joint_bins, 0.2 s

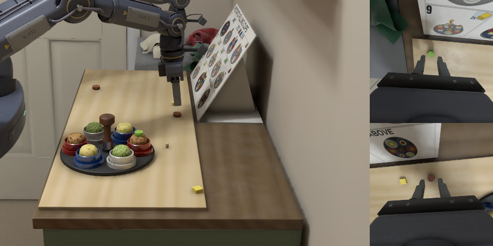R joints -33 75 -8 43 -14 67 36, 612 100 65, 12 -1 -99, -1 -100 1, 34. L joints 23 61 3 34 -22 78 -19, 621 469 63, 0 0 -100, -1 -100 0, 31. Torso joints 528. Base. Camera 532 -1518 682, 6 92 -39, 100 -5 3

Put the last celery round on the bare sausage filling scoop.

130 133 128 131 128 120 129 78 130 133 127 131 128 120 128 71 128 128 128 128
